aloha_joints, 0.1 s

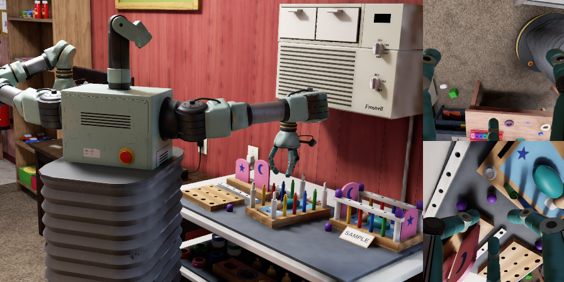R joints 104 63 -112 91 -112 99 29, 477 -435 132, -4 2 -100, -84 54 5, 43, tips 0 -30 146, 26 15 146, -25 15 147. L joints 98 71 -71 117 -133 147 -99, 370 372 288, 0 0 -100, 0 -100 0, 142, tips 0 82 147, 71 -41 147, -71 -41 147. Torso joints 312. Base. Camera -1393 -652 669, 94 25 -23, 26 -97 2
[1.716, 1.235, -1.240, 2.047, -2.330, 2.563, -1.730, 1.00, 0.000, 0.082, 0.147, 0.071, -0.041, 0.147, -0.071, -0.041, 0.147, 1.807, 1.102, -1.951, 1.589, -1.961, 1.721, 0.501, 0.30, 0.000, -0.030, 0.146, 0.026, 0.015, 0.146, -0.025, 0.015, 0.147, 0.312, 0.000, 0.000, 0.000]

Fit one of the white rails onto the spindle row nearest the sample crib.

[1.715, 1.236, -1.239, 2.047, -2.329, 2.562, -1.730, 1.00, 0.000, 0.082, 0.147, 0.071, -0.041, 0.147, -0.071, -0.041, 0.147, 1.694, 0.986, -1.937, 1.329, -1.932, 1.600, 0.555, 0.31, 0.000, -0.029, 0.146, 0.026, 0.014, 0.146, -0.025, 0.014, 0.146, 0.312, 0.000, 0.000, 0.000]
